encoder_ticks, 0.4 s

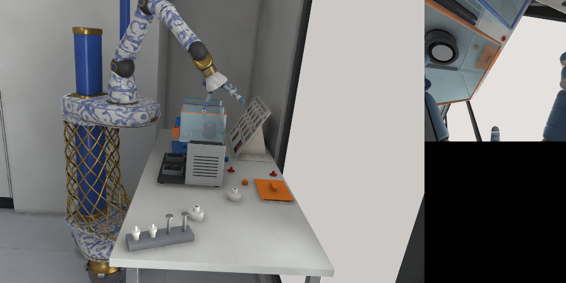R joints 12 26 1 101 44 32 -73, 639 -18 1057, 51 28 -81, 71 39 58, 142, tips 0 -109 127, 95 55 129, -96 56 128. Torso joints 581. Base. Camera 1162 -1249 1349, -41 86 -32, 89 45 9
2181,2343,2058,3199,2545,2410,1214,142,0,-109,127,95,55,129,-96,56,128,581,0,0,2048

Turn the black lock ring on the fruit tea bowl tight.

2192,2357,2072,3207,2560,2391,1191,142,0,-110,127,95,55,129,-95,56,129,581,0,0,2048
